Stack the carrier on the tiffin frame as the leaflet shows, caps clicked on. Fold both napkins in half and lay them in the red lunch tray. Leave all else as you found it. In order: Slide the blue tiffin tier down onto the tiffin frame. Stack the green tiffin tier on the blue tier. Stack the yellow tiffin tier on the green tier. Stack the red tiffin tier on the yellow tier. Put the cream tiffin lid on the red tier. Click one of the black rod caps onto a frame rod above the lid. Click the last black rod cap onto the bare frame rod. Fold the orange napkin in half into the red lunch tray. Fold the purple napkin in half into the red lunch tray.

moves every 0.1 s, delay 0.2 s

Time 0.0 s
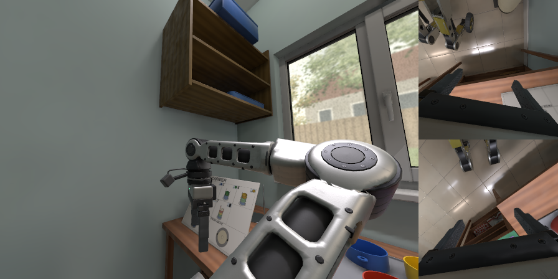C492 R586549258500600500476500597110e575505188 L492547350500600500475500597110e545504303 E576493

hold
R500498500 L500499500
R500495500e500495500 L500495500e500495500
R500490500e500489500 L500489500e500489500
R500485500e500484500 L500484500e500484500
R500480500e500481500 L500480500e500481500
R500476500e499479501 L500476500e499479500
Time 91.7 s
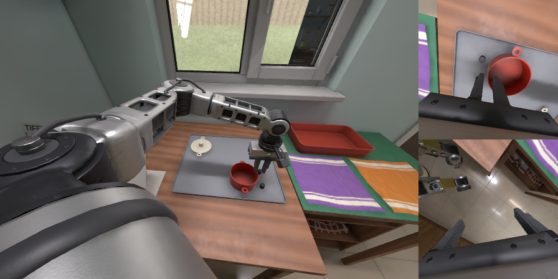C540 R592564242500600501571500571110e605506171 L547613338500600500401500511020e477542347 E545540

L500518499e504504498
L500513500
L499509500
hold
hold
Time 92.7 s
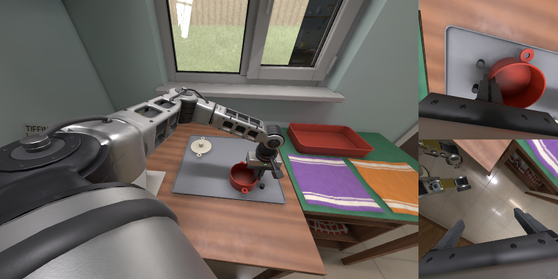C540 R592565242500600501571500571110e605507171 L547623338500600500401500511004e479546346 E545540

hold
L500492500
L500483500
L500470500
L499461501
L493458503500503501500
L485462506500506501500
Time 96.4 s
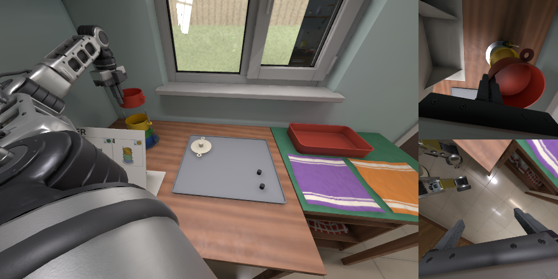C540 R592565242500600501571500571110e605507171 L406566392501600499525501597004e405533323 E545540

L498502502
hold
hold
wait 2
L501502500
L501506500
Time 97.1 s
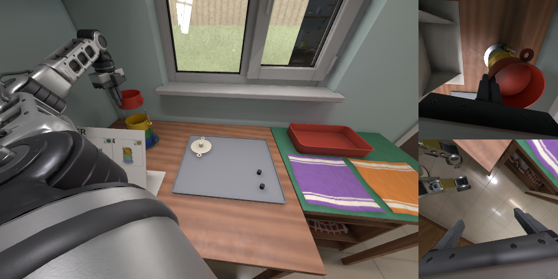C540 R592565242500600501571500571110e605507171 L405568392500600500526500597004e405533323 E545540

L500511499501500499500
L500516499
L500519500
L500519500
L500517500
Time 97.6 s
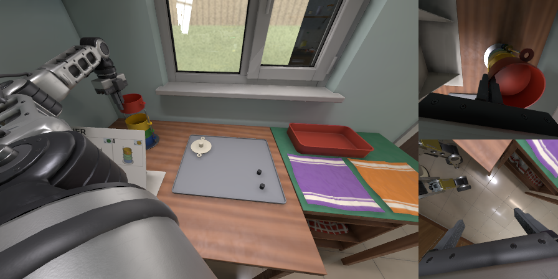C540 R592565242500600501571499571110e605507171 L405575392501600500526500597004e403534321 E545540

L500515500
L500515500
L500515500
L500513500
L500510500
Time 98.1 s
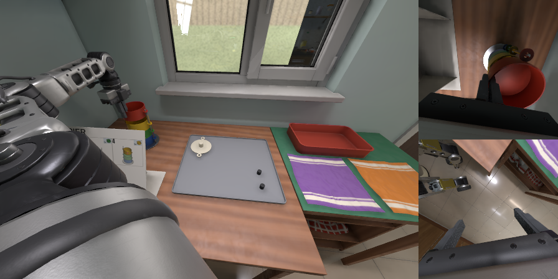C540 R592565242500600501571500571110e605507171 L405584392501600500526500597004e402534320 E545540

L500507500
L500503500
L500501500
hold
hold
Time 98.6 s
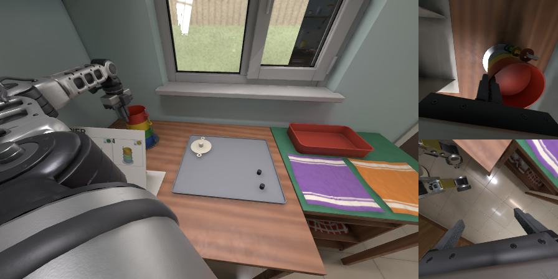C540 R592565242500600501571499571110e605507171 L405588392501600500526499597004e402534320 E545540

L500500500499500500517
hold
L500501500500500500500
hold
L500496500
L500488499
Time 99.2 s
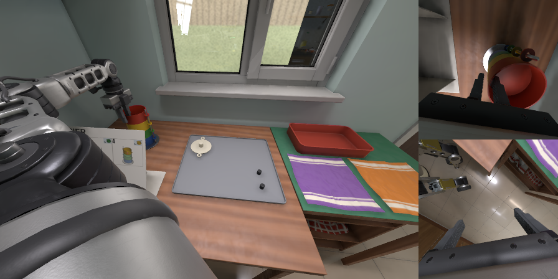C540 R592565242500600501571500571110e605507171 L405588392501600500526500597021e402534320 E545540

L503480497500499500500
L507473494500498499500
L517474491500495498500e498503496
L531482489500492498500e497505495
L542491488500490498500
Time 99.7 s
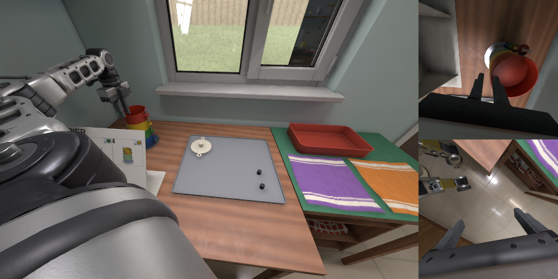C540 R592565242500600501571499571110e605507171 L409577390502600500522499598021e401535319 E545540

L548496487500488497500
L550500489500487496503
L550505492500487496500
L549512497500487496503
L546520502500487496500
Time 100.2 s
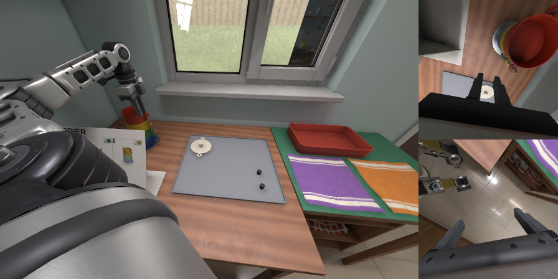C540 R592565242500600501571499571110e605507171 L437576384507600502497498600027e401535319 E545540

L545525506500488496505
L544527507500488497500
L544527507500487497505
L544527508501487496500
L543528508501487496504
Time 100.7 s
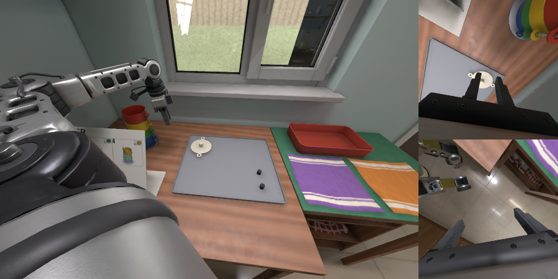C540 R592565242500600501571499571110e605507171 L459588386512599504476499597037e408533327 E545540

L543528508501487496500
L542527508501488497504
L540527507500489497500
L533526505500491497500e524501516
L521524504501494498500
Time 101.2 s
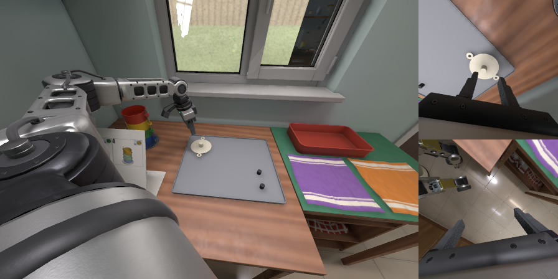C540 R592565242500600501571499571110e605507171 L483604391517598509454500589045e422534338 E545540

L511519503501496499500
L504515500
L500508500
hold
L500500500
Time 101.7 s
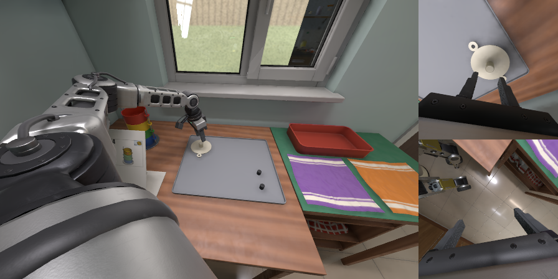C540 R592565242500600501571500571110e605507171 L489614392518598510448500585045e428536341 E545540

hold
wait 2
L500504500
L500509500
L499515500500501500500
L499519501
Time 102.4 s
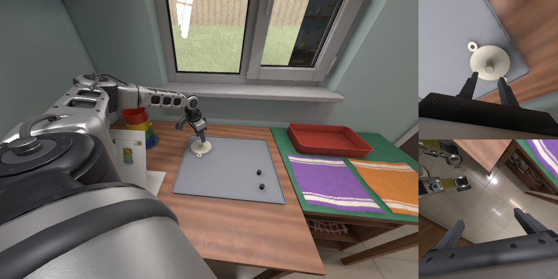C540 R592565242500600501571499571110e605507171 L489617392518598510448500586045e429537341 E545540

L500520501
L501518500
L500514500
L500509500
L500504500
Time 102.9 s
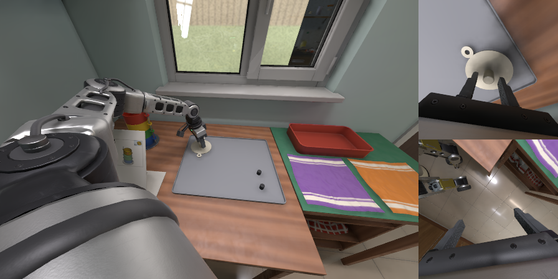C540 R592565242500600501571499571110e605507171 L489625392518598510449500586045e431540343 E545540

hold
hold
L500500500501500500460
L500500500501500500460
L500500500500500500467
hold
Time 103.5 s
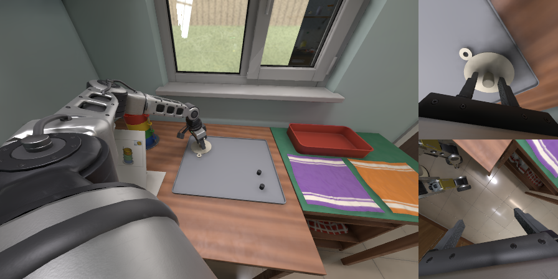C540 R592565242500600501571500571110e605507171 L489626392518598511449500586023e432540343 E545540

hold
hold
L500493500
L499484500
L497472501500498500500
L493463502500495500500
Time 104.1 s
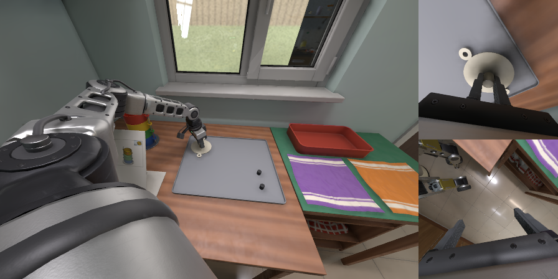C540 R592565242500600501571500571110e605507171 L489624392518598511449500586022e430539342 E545540

L486460503500491500500
L480462504500487500500
L475463504500484500500
L473464505499482500500
L472464505499482500500
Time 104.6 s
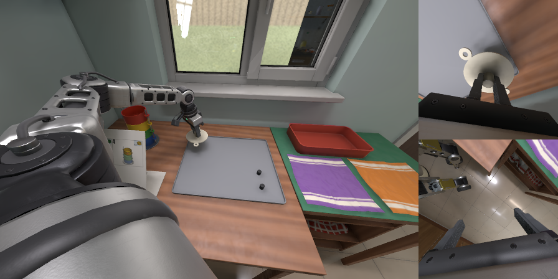C540 R592565242500600501571500571110e605507171 L482605393516598514436500577022e420534337 E545540

L472465505500482500500
L472465505500482500500
L472464505500482500500
L472464505500482500500
L472465505500482500500
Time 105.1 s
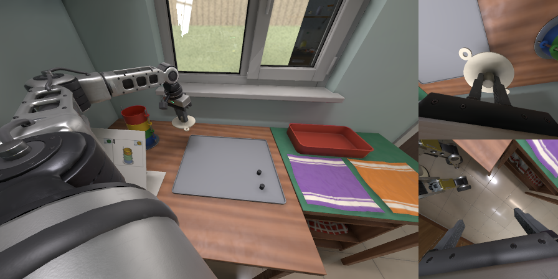C540 R592565242500600501571500571110e605507171 L466585396511598518413500550022e413533331 E545540

L471467506500482500500
L468471506500481501500
L465480506500481501500
L461489506500482500500e494504495
L457496507500482500500e493505494
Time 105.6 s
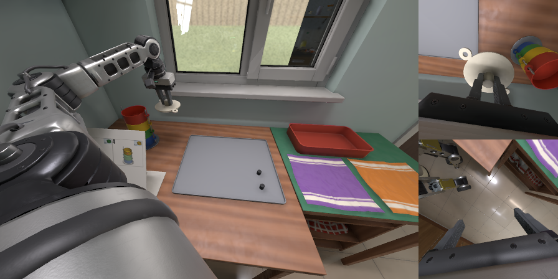C540 R592565242500600501571500571110e605507171 L450567399504598521401500517022e410532329 E545540

L455500508500482500500e494504495
Re501500500 L455501508500482500500e496503496
L455501507500482501500
L457502507500483501500
L461504506500486500500
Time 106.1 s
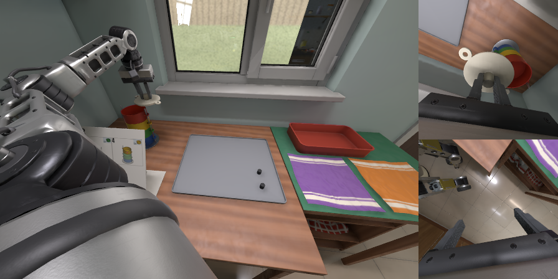C540 R592565242500600501571500571110e605507171 L426565403497598520402501482022e407533326 E545540

L471506505500490500500
L480508503500494501500
L488507502
L494505501
hold
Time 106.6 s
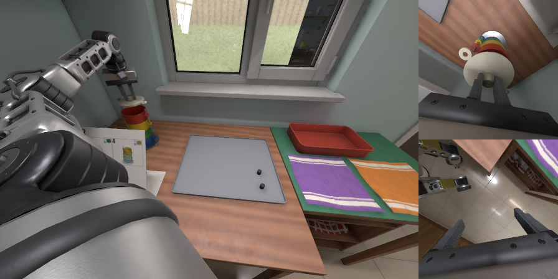C540 R592565242500600501571500571110e605507171 L408569406492598519407500463022e407533326 E545540

hold
hold
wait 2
L500503500
L501506500
L501510500501500500500
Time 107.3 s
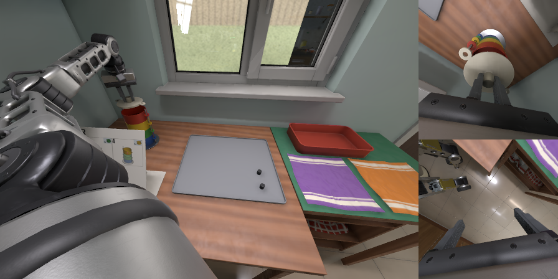C540 R592565242500600501571499571110e605507171 L408570406492598519407500463022e407534326 E545540

L501513500
L501513499
L501511500
L500510500
L499509500
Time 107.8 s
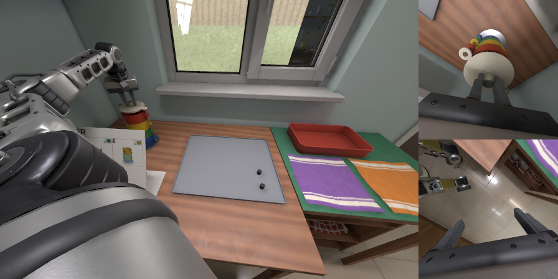C540 R592565242500600501571499571110e605507171 L409576406492598520407500463022e406534324 E545540

L500506500
L500504500
hold
L500501500
hold
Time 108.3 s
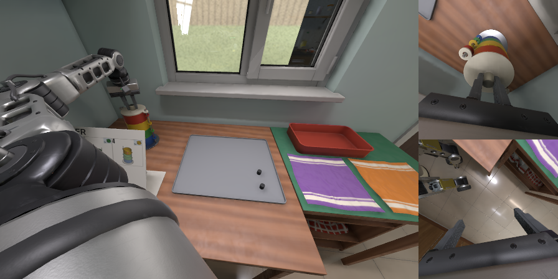C540 R592565242500600501571499571110e605507171 L408579406492598520407500463022e405534324 E545540

hold
L500501500500500500523
hold
hold
hold
L501496500
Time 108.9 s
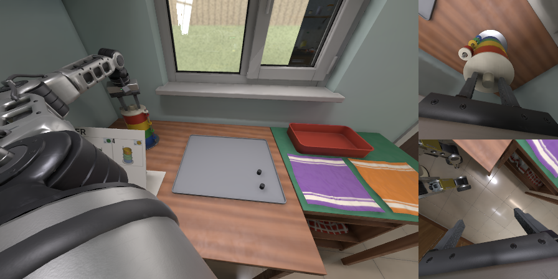C540 R592565242500600501571500571110e605507171 L409579406492598519407500463045e405534324 E545540

L502489499
L509482497501502500500
L519475493501503500500
L530478489501504500500
L539489485501505500500
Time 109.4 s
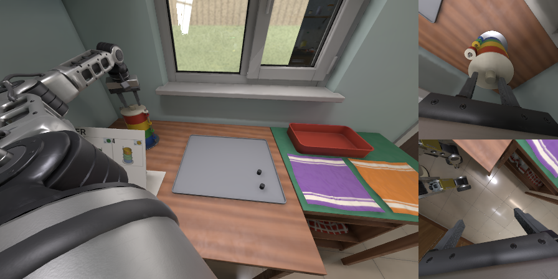C540 R592565242500600501571499571110e605507171 L413572404493598521406500465045e405534323 E545540

L544501483501505500497
L547509482501505500500e498504496
L549514482501506499500e500503499
L548515482502506499500e501501501
L548515481502506500500e504499504
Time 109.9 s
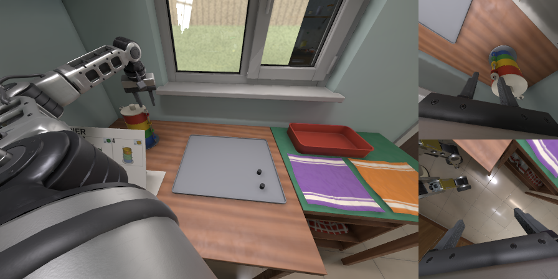C540 R592565242500600501571500571110e605507171 L437572395494597524403501475042e404535322 E545540

L548515481501506500500e506499507
L548514482501506499500
L548515482501506499500
L548515482501506500497
L548515482501506500500
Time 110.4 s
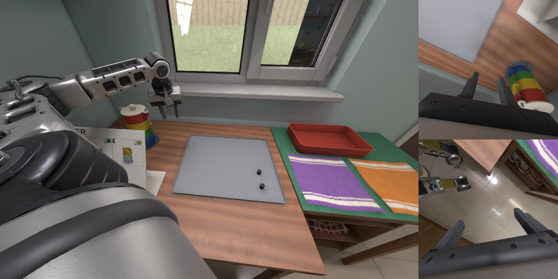C540 R592565242500600501571500571110e605507171 L463581385497596527401501486042e407534326 E545540

L548515481502506500500
L548514481502505500500
L549514482501505499500
L548514482501506499500
L548514482502506500497e537495520
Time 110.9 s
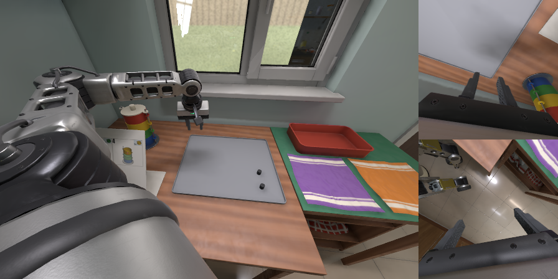C540 R592565242500600501571499571110e605507171 L490589375500595530400501496039e421532337 E545540

L548514482502506500500e541495519
L548514482502506500500e543498517
L547514482502506500500e544501514
L548514481501506500500
L548515481501506500500
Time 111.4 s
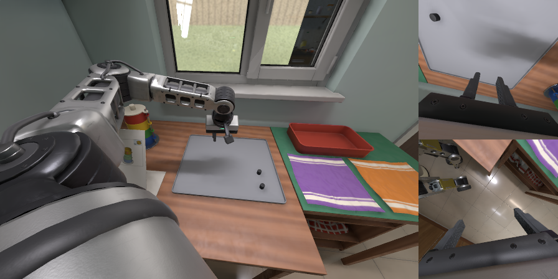C540 R592565242500600501571500571110e605507171 L516597364503594534400501507036e444531347 E545540

L549515482502506499500
L548514482502506499500
L546514482501505500497e549506497
L544515483501505500500e546506494
L537517486501505500500
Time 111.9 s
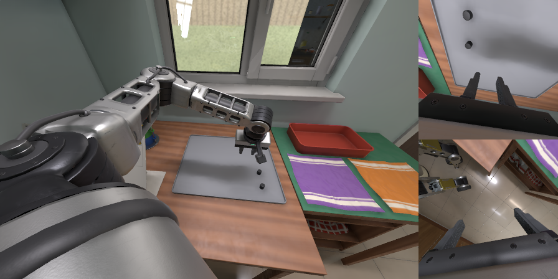C540 R592565242500600501571499571110e605507171 L543605354507593535402500518033e471534349 E545540

L525519490501503500500
L513517495501502499500
L504513499
L500508500
hold
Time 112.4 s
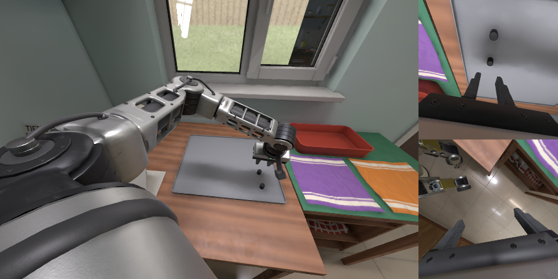C540 R592565242500600501571499571110e605507171 L555614349509593537403500523033e483540346 E545540

hold
hold
L500504501
L500509501
L500515501500499501500
L500519501
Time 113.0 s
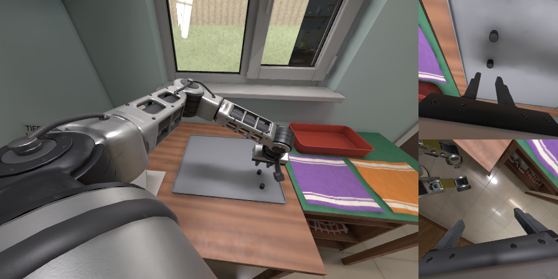C540 R592565242500600501571499571110e605507171 L554617350509593537403500523033e483541345 E545540

L500521500
L500519500e505508497
L500514500e503504498
L500508500
L500504500
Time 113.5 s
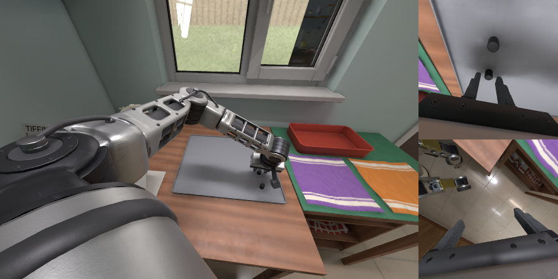C540 R592565242500600501571499571110e605507171 L554627350508593537403500522033e486546344 E545540

hold
hold
L500500500499500500467
hold
L500500500
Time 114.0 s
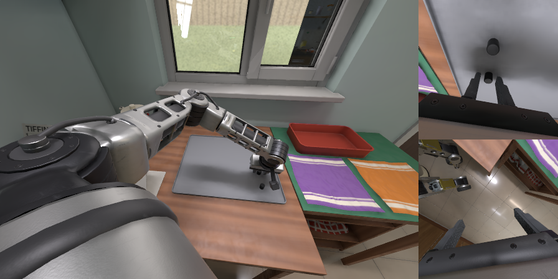C540 R592565242500600501571500571110e605507171 L554628350508593536403500522019e486546344 E545540

hold
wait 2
L500493500
L499484500
L495474502
L489468504500499500500
